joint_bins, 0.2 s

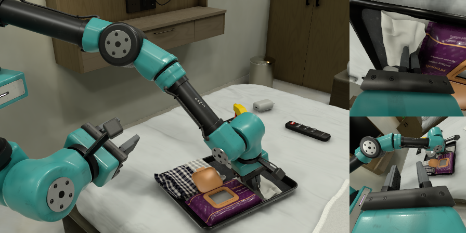R joints 4 63 108 -92 -70 -141, 641 3 836, 8 100 0, 86 -7 -50, 40. L joints 13 92 40 -46 42 162, 815 384 526, 13 21 -97, -60 -77 -24, 2. Camera 999 -498 1170, -40 81 -44, 90 43 -2

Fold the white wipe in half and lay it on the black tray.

128 128 128 128 128 128 108 129 134 114 130 132 123 0
